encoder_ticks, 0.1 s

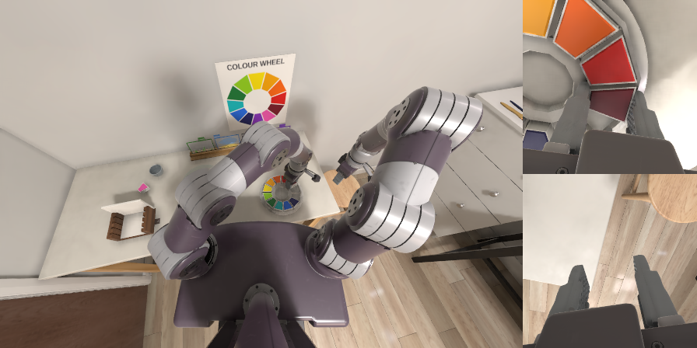R joints 27 13 36 103 0 28 -64, 360 -339 912, 0 0 -100, 60 -80 0, 46. L joints -46 45 25 75 0 35 93, 378 -144 830, 0 0 -100, 72 -69 0, 38. Torso joints 701. Base. Head 0 60. Camera 9 -2 1560, 50 0 -87, 0 -100 0
2350,2190,2456,3225,2052,2369,1322,46,1521,2564,2332,2899,2049,2443,3101,38,701,0,0,2048,2047,2733

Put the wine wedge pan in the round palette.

2350,2190,2456,3225,2052,2369,1322,46,1521,2564,2332,2899,2049,2442,3101,50,701,0,0,2048,2047,2733
